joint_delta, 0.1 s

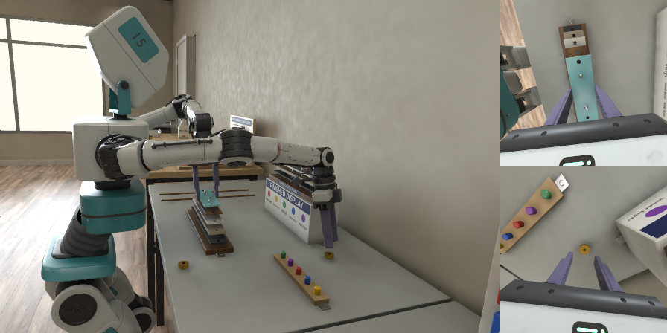R joints 103 34 -119 50 -78 75 -116, 642 -398 61, 13 -16 -98, 77 64 0, 53. L joints 115 0 -96 100 -72 84 1, 347 -63 136, 10 4 -99, 99 -10 9, 55. Torso joints 304. Base. Camera -3 -1174 477, 41 89 -20, 91 -41 4

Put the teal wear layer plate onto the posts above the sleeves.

R501500500499500501499500 L489527498501518477474490 T498 B500500500
